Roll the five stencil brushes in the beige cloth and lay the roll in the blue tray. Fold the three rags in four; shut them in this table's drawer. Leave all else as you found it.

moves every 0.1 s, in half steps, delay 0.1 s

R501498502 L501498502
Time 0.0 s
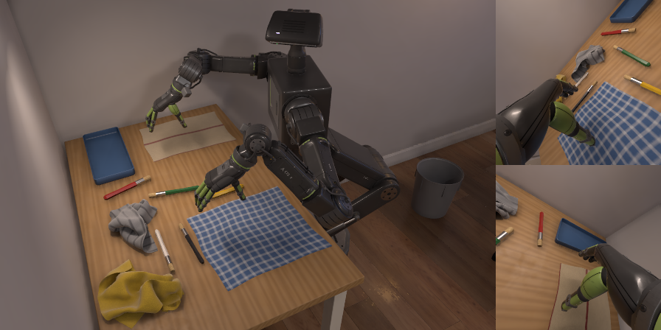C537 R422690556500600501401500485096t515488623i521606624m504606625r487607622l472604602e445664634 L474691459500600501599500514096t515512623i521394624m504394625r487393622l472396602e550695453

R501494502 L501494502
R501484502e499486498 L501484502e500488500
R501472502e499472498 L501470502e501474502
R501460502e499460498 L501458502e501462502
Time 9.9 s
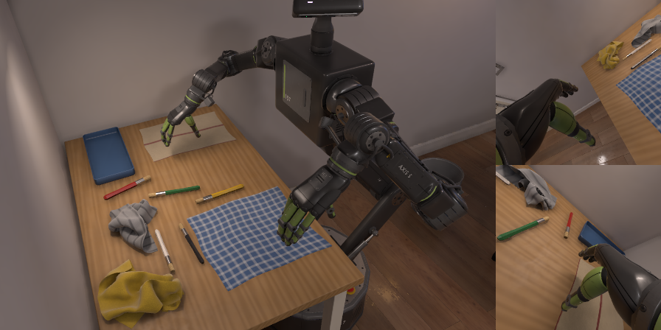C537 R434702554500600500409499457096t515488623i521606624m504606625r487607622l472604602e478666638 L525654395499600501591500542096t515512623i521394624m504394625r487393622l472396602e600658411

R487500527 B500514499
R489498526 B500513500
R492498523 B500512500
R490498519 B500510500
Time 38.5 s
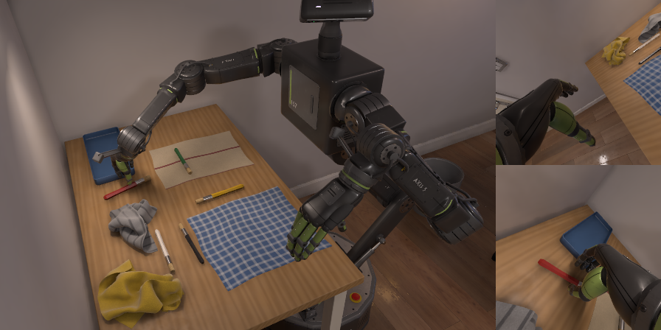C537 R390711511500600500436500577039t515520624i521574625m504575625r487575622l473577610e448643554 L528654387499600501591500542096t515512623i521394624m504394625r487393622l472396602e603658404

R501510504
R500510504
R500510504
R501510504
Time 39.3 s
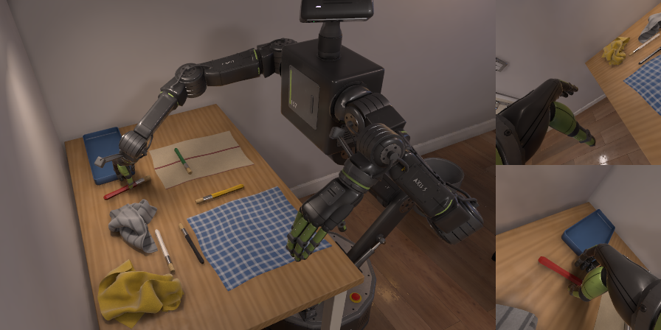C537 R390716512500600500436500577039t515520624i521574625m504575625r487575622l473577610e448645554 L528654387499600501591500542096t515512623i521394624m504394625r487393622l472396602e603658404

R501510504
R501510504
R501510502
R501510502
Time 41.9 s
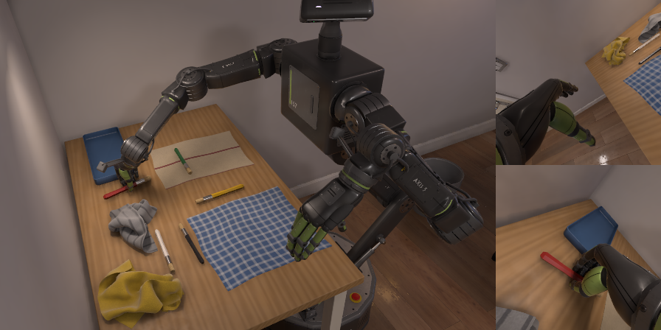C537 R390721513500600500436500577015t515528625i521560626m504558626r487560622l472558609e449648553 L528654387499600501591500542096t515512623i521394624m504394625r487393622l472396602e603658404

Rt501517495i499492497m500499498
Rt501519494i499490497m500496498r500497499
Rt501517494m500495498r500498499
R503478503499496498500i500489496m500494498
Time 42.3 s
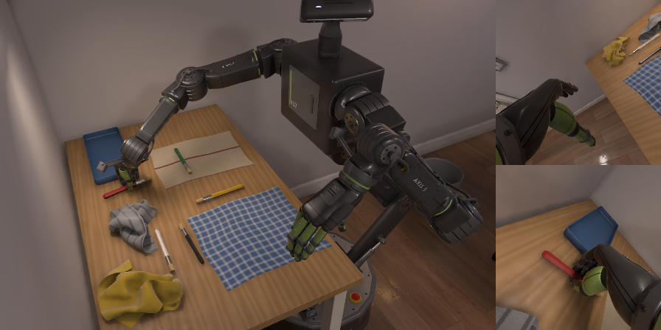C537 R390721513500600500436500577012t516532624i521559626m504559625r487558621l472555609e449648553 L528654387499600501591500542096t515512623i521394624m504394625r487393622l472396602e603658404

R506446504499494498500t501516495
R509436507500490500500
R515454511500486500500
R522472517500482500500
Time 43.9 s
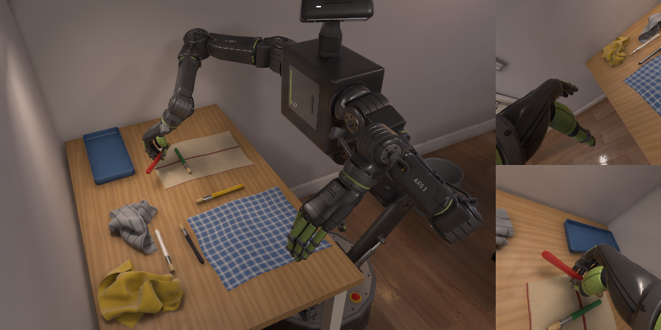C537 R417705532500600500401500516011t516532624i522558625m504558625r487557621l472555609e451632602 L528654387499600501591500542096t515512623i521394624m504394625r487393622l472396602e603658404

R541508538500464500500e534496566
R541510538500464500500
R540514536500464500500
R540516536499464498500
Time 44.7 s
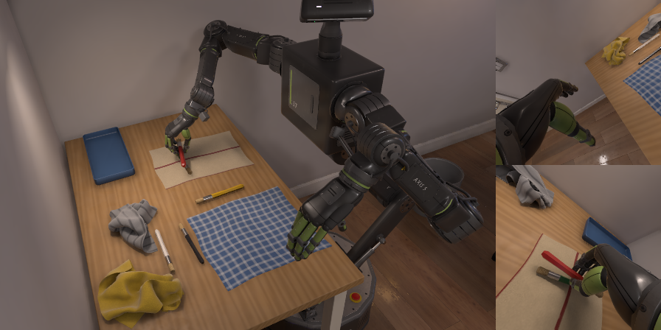C537 R433710547500600500406500465011t516532624i522558625m504558625r487557621l472555609e468635627 L528654387499600501591500542096t515512623i521394624m504394625r487393622l472396602e603658404

R518512519500484500500
R511506511500490500500
hold
R501500502
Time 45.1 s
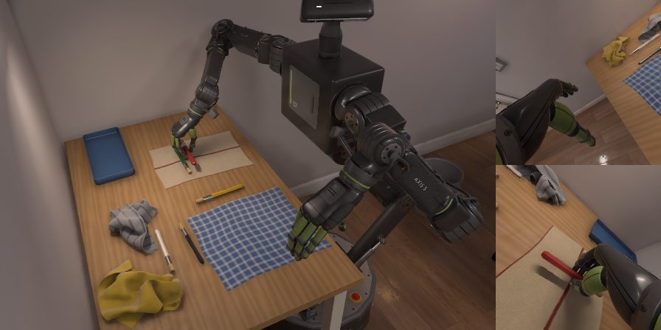C537 R437713551500600500412500453011t515532625i522558625m504558625r488558621l472555609e474636633 L528654387499600501591500542096t515512623i521394624m504394625r487393622l472396602e603658404

hold
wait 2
R498498501
R497500499
hold
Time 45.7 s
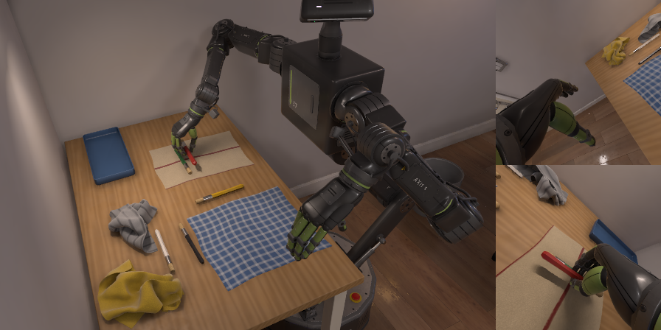C537 R437713551500600500412500453011t515532625i522558625m504558625r488558621l472555609e474636633 L528654387499600501591500542096t515512623i521394624m504394625r487393622l472396602e603658404

hold
hold
R501500502
R501502502500498500500
R501506502t501518494
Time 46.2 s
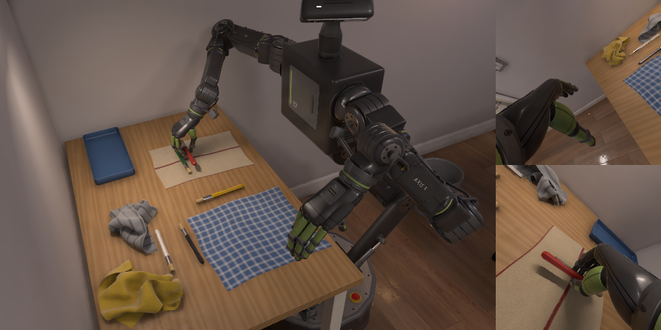C537 R437713551500600500412500453011t515532625i522558625m504558625r488558621l472555609e474636633 L528654387499600501591500542096t515512623i521394624m504394625r487393622l472396602e603658404

R501510502
R500512500
R502512499
R503508501
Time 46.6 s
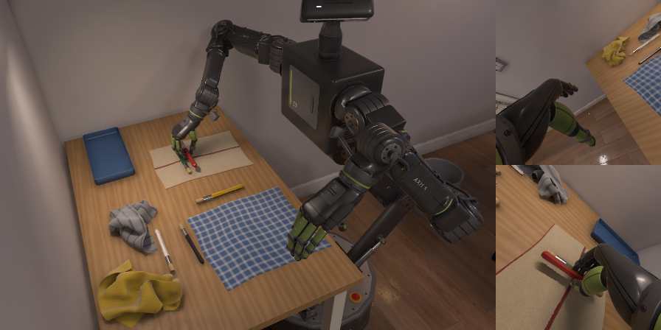C537 R437715551500600500412500452011t515532624i522558625m504558625r488558621l472555609e473636632 L528654387499600501591500542096t515512623i521394624m504394625r487393622l472396602e603658404

R501506502
hold
hold
Rt502517495r499500500
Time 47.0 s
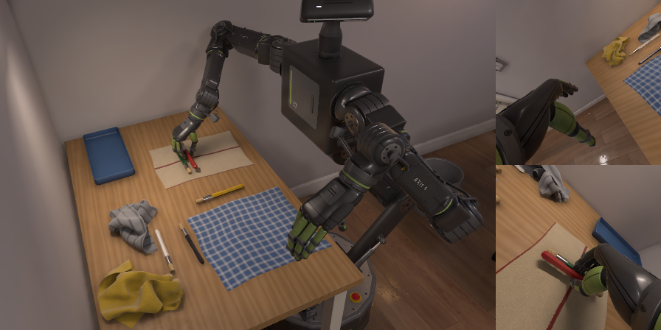C537 R437717551500600500412500452011t515532624i522558625m504558625r488558621l472555609e473637632 L528654387499600501591500542096t515512623i521394624m504394625r487393622l472396602e603658404

R501500502t501508498i499495499m500497499
Rt500499500i500501500m500501500r500501500
Rt500498500i500502500m500503500r501502500l500503500
Rt500496500i500504500m500505500r501505500l500505500
Rt500494500i500508500m500508500r500508500l500513500
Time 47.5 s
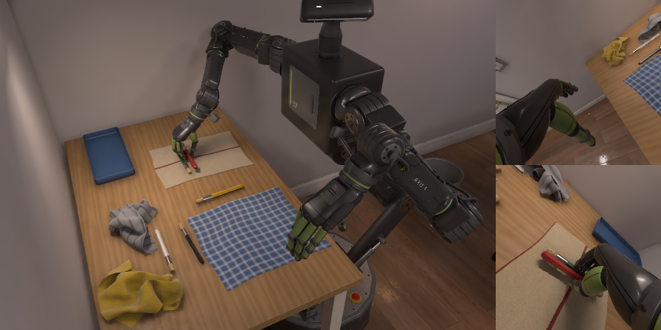C537 R437717551500600500412500452016t515529625i522560625m504560625r488559621l472557609e473637632 L528654387499600501591500542096t515512623i521394624m504394625r487393622l472396602e603658404

Rt500496500
Rt500498500r499505500
Rt500501500l500504500
hold
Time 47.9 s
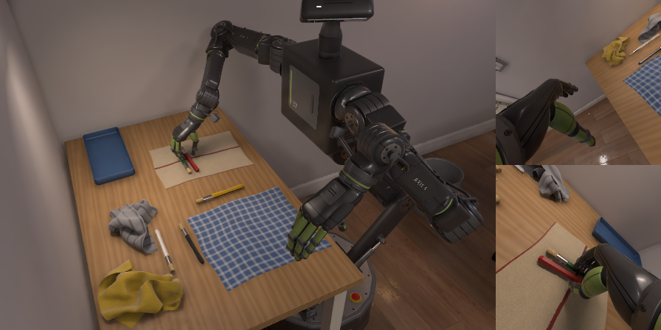C537 R437717551500600500412500452027t515525625i522567625m504567625r488567621l472568609e473637632 L528654387499600501591500542096t515512623i521394624m504394625r487393622l472396602e603658404

hold
Ri499500500
hold
hold
R500494500t500499500r500501500
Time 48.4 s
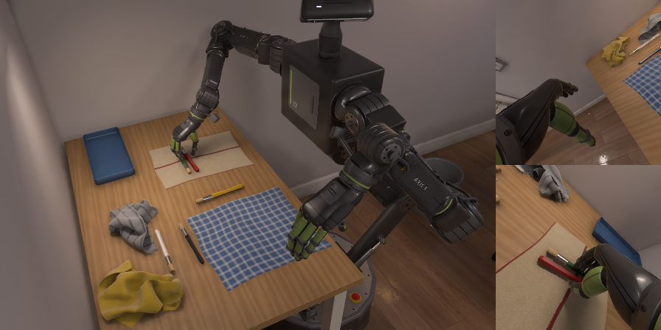C537 R437717551500600500412500452026t515526625i521568625m504567625r487568621l472570609e473637632 L528654387499600501591500542096t515512623i521394624m504394625r487393622l472396602e603658404

R500472496500504500500t500493500i500507500m500507500r500507500l500507500
R503450490500510500500
R507454484500514500500
R510472481500518500500
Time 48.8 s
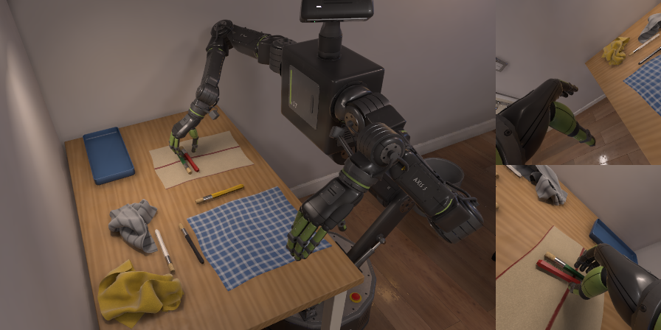C537 R437710549500600500410500457038t515520625i521573625m504573625r487574621l472576609e472635632 L528654387499600501591500542096t515512623i521394624m504394625r487393622l472396602e603658404

R513482478500522500500
R515486473500524500500
R518486469500526500500
R521488466500528500500
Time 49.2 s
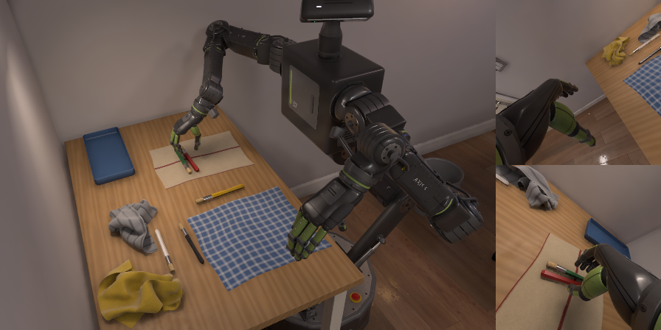C537 R440706544500600500404500472040t515519625i521574625m504574625r487575621l472577609e465635624 L528654387499600501591500542096t515512623i521394624m504394625r487393622l472396602e603658404

R522490463500532500500
R524492463499532498500
R525492460499534498500
R526494462502534499500e454500409
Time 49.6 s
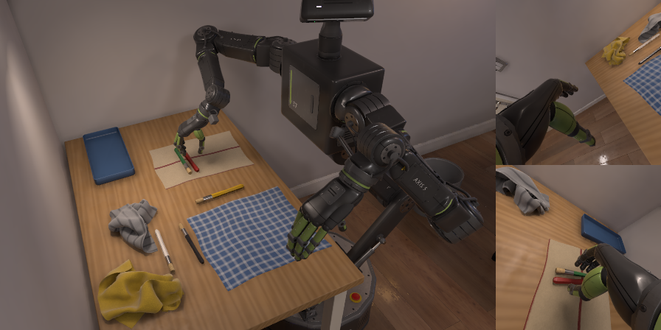C537 R445705537500600499400500492040t515519625i521574625m504574625r487575621l472577609e457635613 L528654387499600501591500542096t515512623i521394624m504394625r487393622l472396602e603658404

R526496462502534499500
R524496463500534500500
R524496463499534498500
R523498465499532498500e484502414
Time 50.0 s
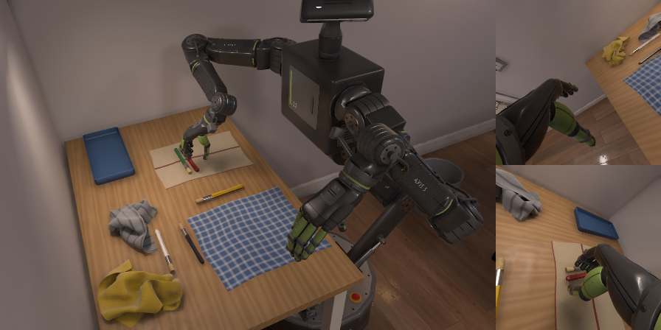C537 R450704529500600500402500517040t515519625i521574625m504574625r487575621l472577609e449636594 L528654387500600501591500542096t515512623i521394624m504394625r487393622l472396602e603658403

R523500465500532500500e486492415
R524500467500532500500e490486420
R526502466500532500500e496488418
R525506465500534500500e500490418
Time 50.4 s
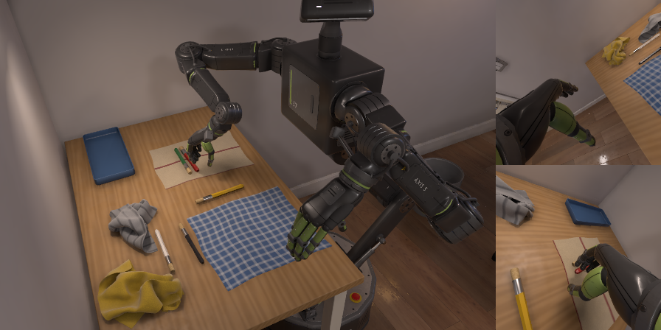C537 R456704520500600500410500543040t515519625i521574625m504574625r487575621l472577609e446635572 L528654387499600501591500542096t515512623i521394624m504394625r487393622l472396602e603658404

R526508462500536500500e506484416 Le500500500
R527510464499538498500e511480418
R527512464499538498500e515486423
R525512465500536500500e517488429
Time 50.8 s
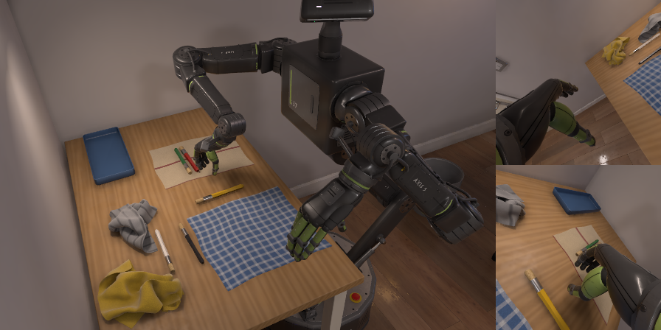C537 R461706512500600500425500566040t515519625i521574625m504574625r487575621l472577609e448632555 L528654387500600501591500542096t515512623i521394624m504394625r487393622l472396602e603658403

R526512468500532500500e519490434
R523510470499530498500e519492443
R520512473499528498500e514504458
R517512478500524500500
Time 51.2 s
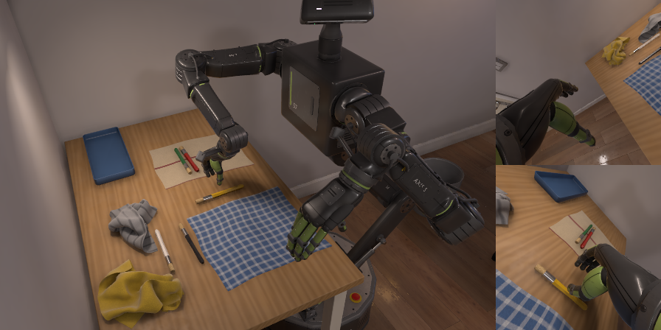C537 R466709504500600500443500582040t515519625i521574625m504574625r487575621l472577609e451631543 L528654387499600501591500542096t515512623i521394624m504394625r487393622l472396602e603657404

R515510483500518500500
R511506489498514501500
hold
R503498501
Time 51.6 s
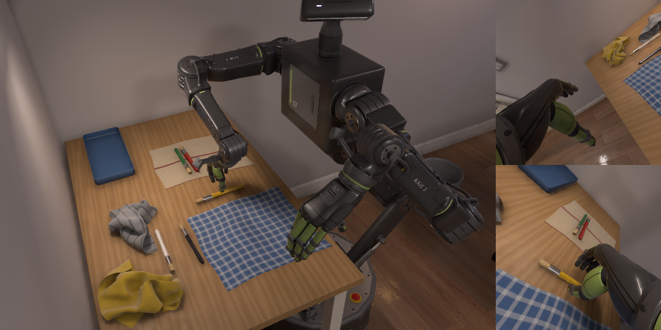C537 R469711501500600500455500589040t515519625i521574625m504574625r487575621l472577609e453634540 L528654387500600501591500542096t515512623i521394624m504394625r487393622l472396602e603657404

R501498502
hold
hold
R501502502
R501508504
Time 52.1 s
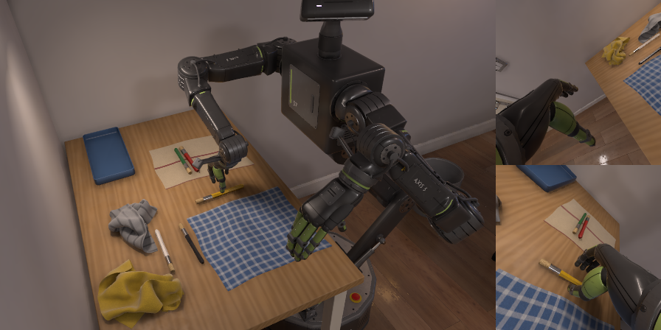C537 R469711500500600500455500589040t515519625i521574625m504574625r487575621l472577609e453634540 L528654387499600501591500542096t515512623i521394624m504394625r487393622l472396602e603657404

R501510504
R500510504
R500510504
R501510504
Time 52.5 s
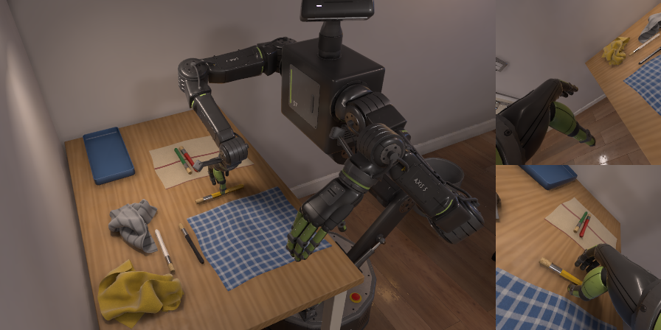C537 R469714501500600500454500589040t515519625i521574625m504574625r487575621l472577609e453635540 L528654387499600501591500542096t515512623i521394624m504394625r487393622l472396602e603657404

R501510504
R501510504
R501510504
R501508504499500498500
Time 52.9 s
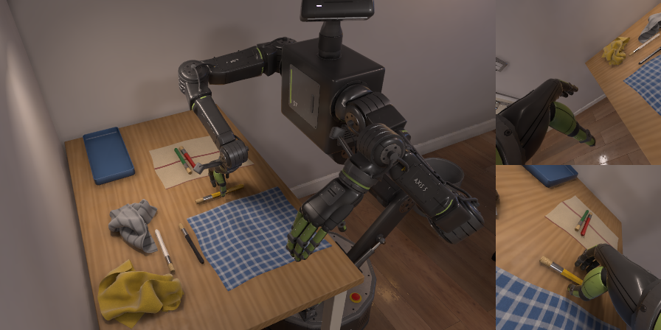C537 R469717501500600500454500589040t515519625i521574625m504574625r487575621l472577609e453637539 L528654387499600501591500542096t515512623i521394624m504394625r487393622l472396602e603657404

R500508504
R500510504500500500500
R501510504
R501510502
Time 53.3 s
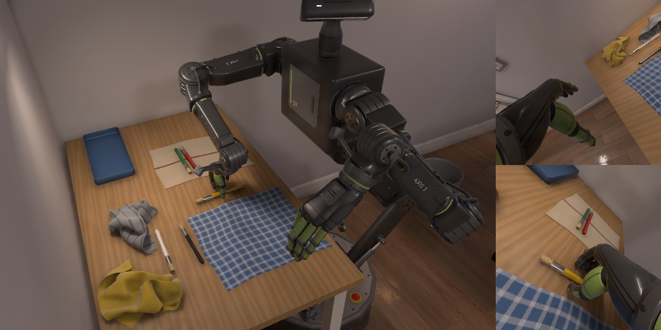C537 R469719502500600500454500589040t515519625i521574625m504574625r487575621l472577609e453638539 L528654387499600501591500542096t515512623i521394624m504394625r487393622l472396602e603657404

R501510502
R501508502
R501504502
R501498502
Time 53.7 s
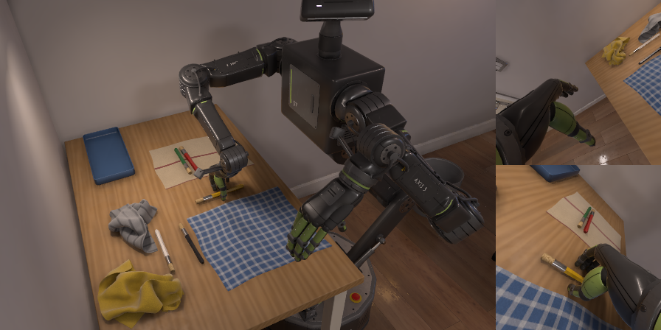C537 R469720501500600500454500589040t515519625i521574625m504574625r487575621l472577609e453639539 L528654387499600501591500542096t515512623i521394624m504394625r487393622l472396602e603657404

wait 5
Rt500506500i501496500m500496500r500497500l501496500
Rt500508500i500495500m500495500r500496500l501495500
Ri500495500r500496500l500495500
Rt500506500i500495500m500495500r500496500l500495500
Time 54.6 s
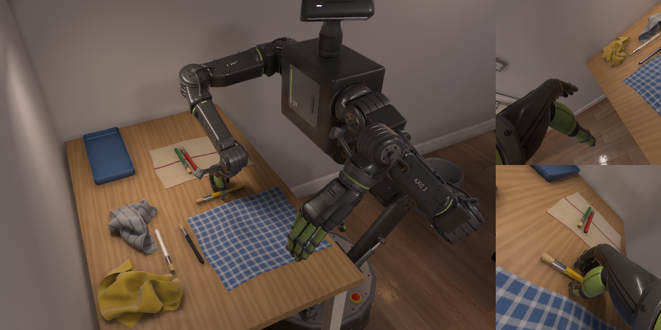C537 R469720501500600500454500589031t515525625i521571625m504571625r487572621l473573609e453639539 L528654387499600501591500542096t515512623i521394624m504394625r487393622l472396602e603657404

Rt500505500i500495500m500495500r500496500l500495500
Rt500505500i500495500m500495500r500496500l500495500
Rt500505500i500495500m500495500r500496500l500495500
Rt500505500i500495500m500495500r500496500l500495500
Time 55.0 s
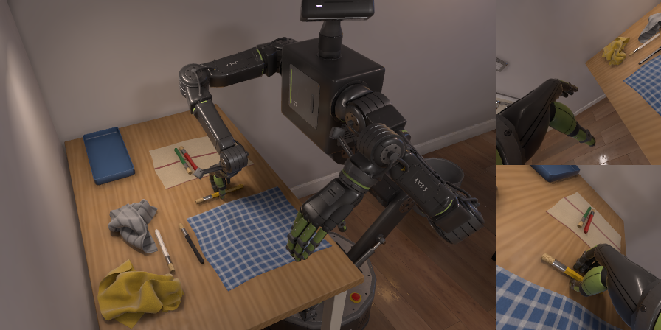C537 R469720501500600500454500589018t515531625i521564626m504564625r487566621l472566609e453639539 L528654387499600501591500542096t515512623i521394624m504394625r487393622l472396602e603657404

Rt500506500i500494500m500495500r500496500l500495500
Rt500506500i500494500m500495500r500496500l500495500
Rt500501499i500498500m500495500r500496500l500495500
R501498504t500508497i500497498m501499499r500492500l500495500
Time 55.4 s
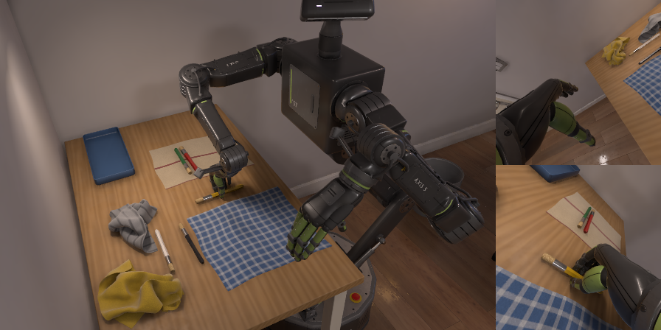C537 R469720501500600500454500589012t515533626i521560626m503560626r487562621l472560609e453639539 L528654387499600501591500542096t515512623i521394624m504394625r487393622l472396602e603657404

R501474504500498500500t501514495i500494497m501498498
R500444504500494500500t502521493i499491497m501497498
R497444510500490500500t501519493i499490497m500496498r501498499
R495464515500488500500r501498499
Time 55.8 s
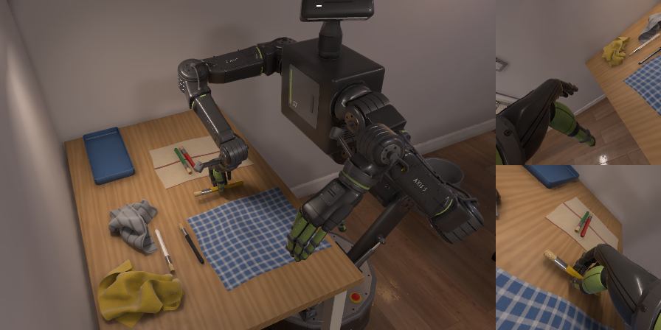C537 R469713502500600500452500588010t516536624i521561626m504560625r487557622l472557609e452636540 L528654387500600501591500542096t515512623i521394624m504394625r487393622l472396602e603657404

R493480520500484500500t500516494i500488496
R490484523500482500500
R485488527500478500500
R485488532500474500500
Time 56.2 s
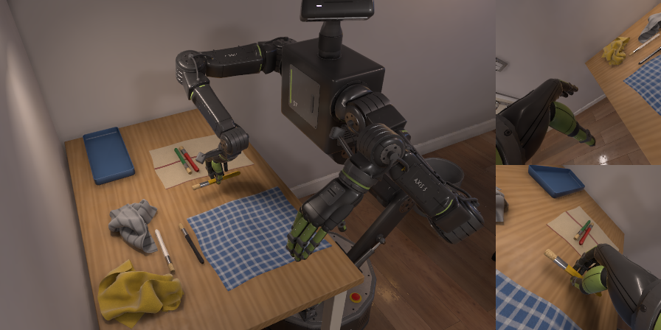C537 R467709506500600500442500581009t516536624i521561626m504560625r488557621l472557609e451631545 L528654387499600501591500542096t515512623i521394624m504394625r487393622l472396602e603657404

R482488537500470500500
R481490540500468500500
R480492542501468502500
R478492543501468502500
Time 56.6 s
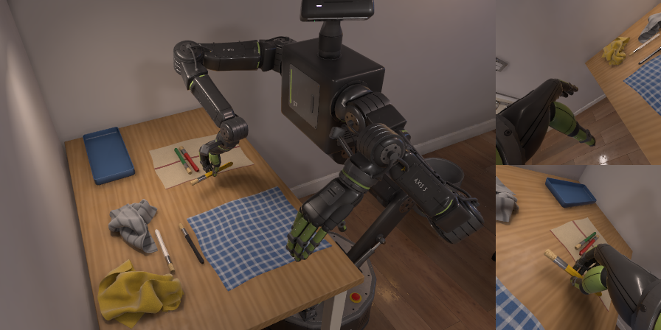C537 R462707515500600500423500564009t516536624i521561626m504560625r488557621l472557609e448625556 L528654387499600501591500542096t515512623i521394624m504394625r487393622l472396602e603657404

R478494543500466500500
R478496543500466500500
R480496542500466500500
R482496541500466500500
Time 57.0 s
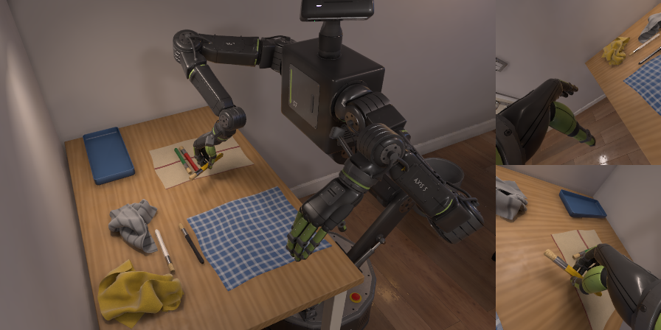C537 R458707522501600501411500545009t516536624i521561626m504560625r488557621l472557609e447622566 L528654387499600501591500542096t515512623i521394624m504394625r487393622l472396602e603658404

R483496539498468501500
R482496537498470501500
R482500537501470502500e506506577
R483502539501468502500e513524587
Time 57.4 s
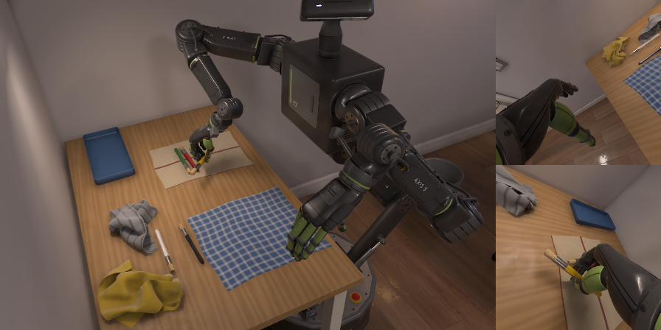C537 R454706530500600500403500523009t516536624i521561626m504560625r488557621l472557609e448619580 L528654387499600501591500542096t515512623i521394624m504394625r487393622l472396602e603658404

R481506540500468500500e520528600
R482508541500466500500e529528602
R482512541500464500500e538530603
R481512540500464500500e546528602
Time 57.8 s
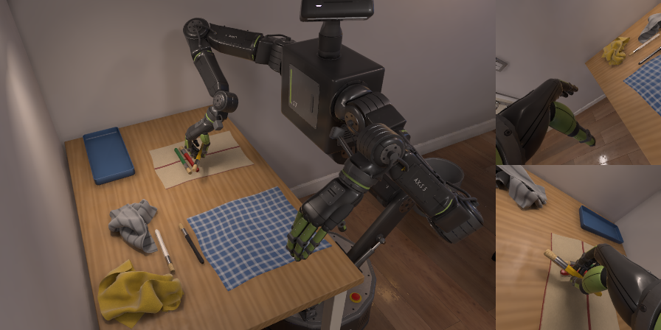C537 R449708539501600501400501494009t516536624i521561626m504560625r488557621l472557609e454625606 L528654387499600501591500542096t515512623i521394624m504394625r487393622l472396602e603658404

R481514540499464503500e555532597
R483514539499466503500e559528591
R482514537500468500500t499515495e560528577
R483512534500470500500e558524565
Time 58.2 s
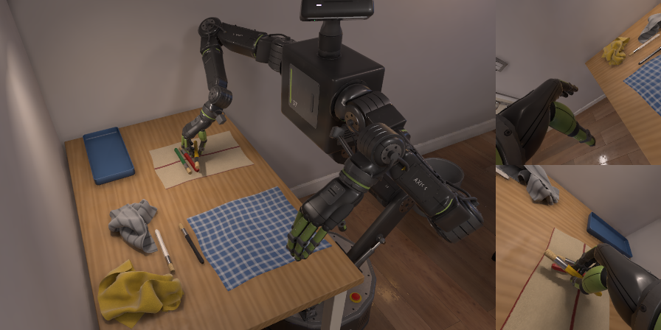C537 R445711547500600501405500469009t516536624i521561626m504560625r488557621l472557609e466631625 L528654387499600501591500542096t515512623i521394624m504394625r487393622l472396602e603658404

R486512531500474500500e551518553
R487510527498478501500e543514539
R488510520500482500500e534512527
R493506516500486500500e527508520
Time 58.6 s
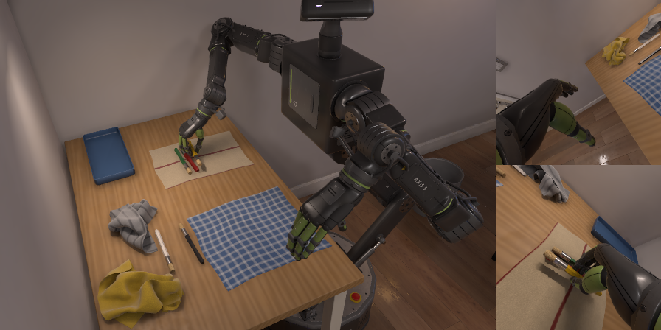C537 R443714552500600500411500455009t516536624i521561626m504560625r488557621l472557609e474634632 L528654387499600501591500542096t515512623i521394624m504394625r487393622l472396602e603658404

R495504508500492500500e515504511
R497500503
hold
hold
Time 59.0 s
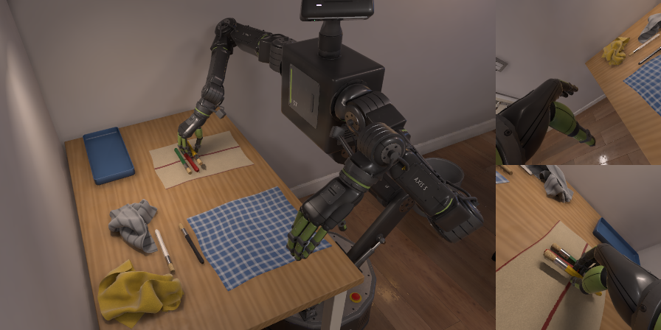C537 R442715553500600501413501450009t516536624i521561626m504560625r488557621l472557609e477636635 L528654387499600501591500542096t515512623i521394624m504394625r487393622l472396602e603658404

hold
R500502500
R500506500500498500500
R500508500
R499510498498498501500
R499510498
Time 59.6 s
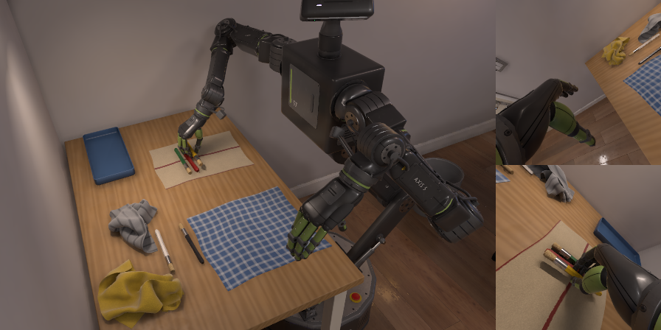C537 R442716553500600500414500449009t516536624i521561626m504560625r488557621l472557609e476636635 L528654387499600501591500542096t515512623i521394624m504394625r487393622l472396602e603658404

R498508501
hold
R500498500
hold
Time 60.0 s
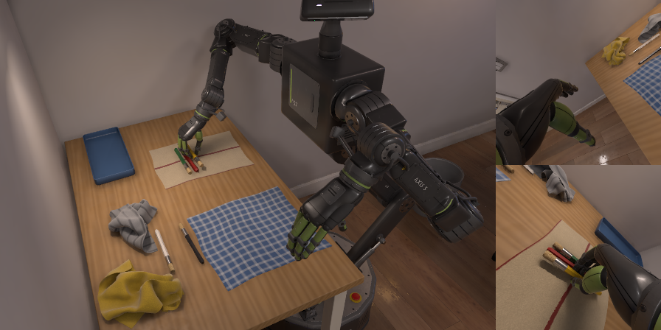C537 R442717553500600500414500449009t516535625i521560625m504560625r488557621l472557609e476636634 L528654387499600501591500542096t515512623i521394624m504394625r487393622l472396602e603658404

hold
hold
Rm500497499r500497499
hold
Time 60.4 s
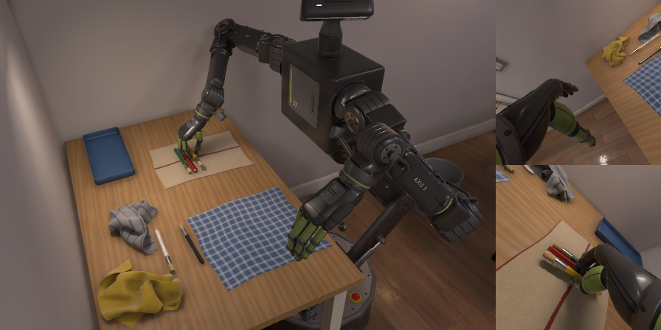C537 R442717553500600500414500449009t516535625i521560625m504560625r488557621l472557609e476636634 L528654387499600501591500542096t515512623i521394624m504394625r487393622l472396602e603658404

Rt500510497i499494498m500498499r500498499
Rt500502500i500499500m500499500r501500500
Rt500498500i500502500m500502500r500502500l500502500
Rt500496500i500504500m500504500r500505500l500504500
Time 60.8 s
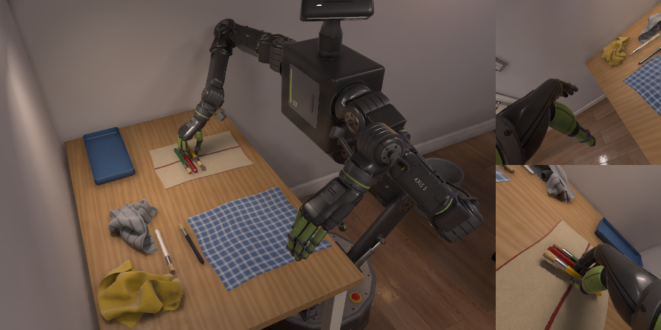C537 R442717553500600500414500449011t516534625i521561626m504560625r488557621l472557609e476636634 L528654387499600501591500542096t515512623i521394624m504394625r487393622l472396602e603658404

Rt500491500i500508500m500509500r500509500l498511500
Rt500492499m500507500r500509500l500511500
Rt500495499i500503500m500504500
Rr500503500
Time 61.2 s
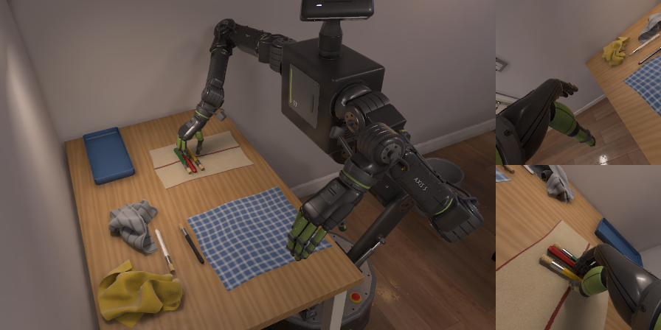C537 R442717553500600500414500449026t516526625i521568626m504568625r488566621l471567609e476636634 L528654387499600501591500542096t515512623i521394624m504394625r487393622l472396602e603658404

hold
hold
hold
hold
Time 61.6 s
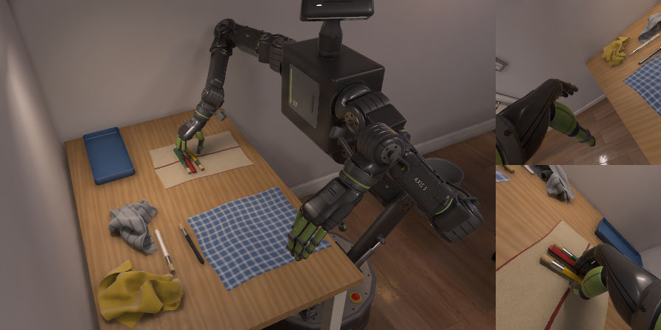C537 R442717553500600500414500449027t516526624i521568626m504568625r488567621l472569609e476636634 L528654387499600501591500542096t515512623i521394624m504394625r487393622l472396602e603658404

R498468494t499497501i500503500m500503501r500503500l500504500
R497442486500498500500
R498446473m500502500
R501468459e466496473
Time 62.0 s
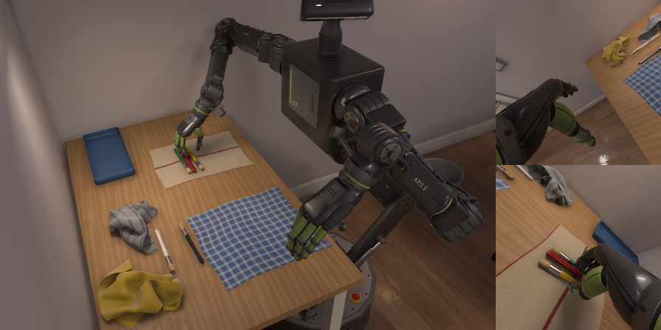C537 R442711551500600500414500449031t515524625i521570626m504570626r488570621l472572609e477635635 L528654388499600501591500542096t515512623i521394624m504394625r487393622l472396602e603658404

R501480442e448496454
R504484428e436498439
R505484414500502500500e428492421
R507486407
